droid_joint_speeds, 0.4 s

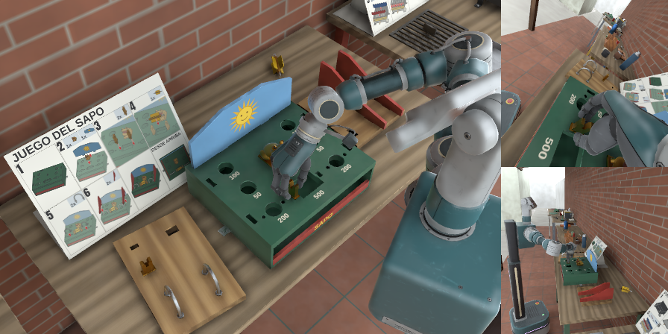R joints 77 84 -95 124 104 -45 -36, 381 -205 133, -5 4 -100, 41 91 2, 27, tips 15 25 124, 24 68 125, 7 68 125, -10 41 63, -21 39 57. Torso joints 685. Base. Camera 90 528 1152, 31 -56 -77, -88 -47 -1

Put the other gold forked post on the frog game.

[0.20, -0.02, 0.23, 0.13, -0.06, -0.25, 0.50, 0.56, 0.000, -0.015, 0.001, -0.001, 0.017, 0.000, 0.000, 0.018, 0.000, 0.000, -0.001, 0.003, -0.001, -0.001, 0.005, 0.000, 0.000, 0.000, 0.000]
